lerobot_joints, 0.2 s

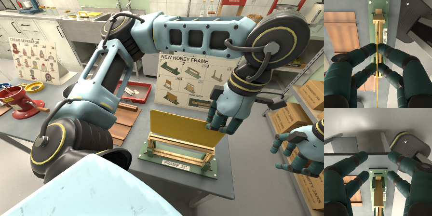R joints 95 34 -85 99 95 -97 -145, 467 -103 202, 0 0 -100, -86 -50 0, 30, tips 19 -23 131, 19 23 131, -19 23 131, -19 -23 131. L joints 114 35 -87 114 -64 100 -69, 357 90 291, -4 5 -100, -87 -50 0, 0, tips 19 5 131, 19 -8 131, -19 -8 131, -19 5 131. Torso joints 637. Base. Head 45 47. Camera 110 56 576, 48 48 -73, 71 -71 0
{"right_j1.pos": 94.6, "right_j2.pos": 33.7, "right_j3.pos": -85.4, "right_j4.pos": 98.7, "right_j5.pos": 94.7, "right_j6.pos": -96.6, "right_j7.pos": -145.0, "right_grip.pos": 27, "right_thumb_x.pos": 18.5, "right_thumb_y.pos": -23.0, "right_thumb_z.pos": 131.1, "right_index_x.pos": 18.6, "right_index_y.pos": 22.9, "right_index_z.pos": 131.3, "right_middle_x.pos": -18.6, "right_middle_y.pos": 22.8, "right_middle_z.pos": 131.0, "right_ring_x.pos": -18.6, "right_ring_y.pos": -22.9, "right_ring_z.pos": 130.9, "left_j1.pos": 113.9, "left_j2.pos": 35.4, "left_j3.pos": -86.9, "left_j4.pos": 114.3, "left_j5.pos": -63.8, "left_j6.pos": 100.3, "left_j7.pos": -68.8, "left_grip.pos": 0, "left_thumb_x.pos": 18.6, "left_thumb_y.pos": 5.1, "left_thumb_z.pos": 130.8, "left_index_x.pos": 18.6, "left_index_y.pos": -8.0, "left_index_z.pos": 130.6, "left_middle_x.pos": -18.6, "left_middle_y.pos": -7.8, "left_middle_z.pos": 130.8, "left_ring_x.pos": -18.6, "left_ring_y.pos": 5.4, "left_ring_z.pos": 130.9, "t1.pos": 636.6, "forward.pos": 0.0, "left.pos": 0.0, "turn_left.pos": 0.0, "pan.pos": 44.9, "tilt.pos": 46.9}

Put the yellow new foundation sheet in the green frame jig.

{"right_j1.pos": 94.6, "right_j2.pos": 33.7, "right_j3.pos": -85.4, "right_j4.pos": 98.7, "right_j5.pos": 94.7, "right_j6.pos": -96.6, "right_j7.pos": -145.0, "right_grip.pos": 27, "right_thumb_x.pos": 18.5, "right_thumb_y.pos": -23.5, "right_thumb_z.pos": 131.1, "right_index_x.pos": 18.6, "right_index_y.pos": 23.6, "right_index_z.pos": 131.3, "right_middle_x.pos": -18.6, "right_middle_y.pos": 23.1, "right_middle_z.pos": 131.0, "right_ring_x.pos": -18.6, "right_ring_y.pos": -23.5, "right_ring_z.pos": 131.0, "left_j1.pos": 113.4, "left_j2.pos": 35.3, "left_j3.pos": -87.1, "left_j4.pos": 115.1, "left_j5.pos": -64.0, "left_j6.pos": 99.7, "left_j7.pos": -68.0, "left_grip.pos": 0, "left_thumb_x.pos": 18.5, "left_thumb_y.pos": -3.3, "left_thumb_z.pos": 126.9, "left_index_x.pos": 18.6, "left_index_y.pos": 4.5, "left_index_z.pos": 124.8, "left_middle_x.pos": -18.6, "left_middle_y.pos": 4.6, "left_middle_z.pos": 124.9, "left_ring_x.pos": -18.6, "left_ring_y.pos": -7.1, "left_ring_z.pos": 124.2, "t1.pos": 636.6, "forward.pos": -0.1, "left.pos": 0.0, "turn_left.pos": 0.0, "pan.pos": 44.9, "tilt.pos": 46.9}
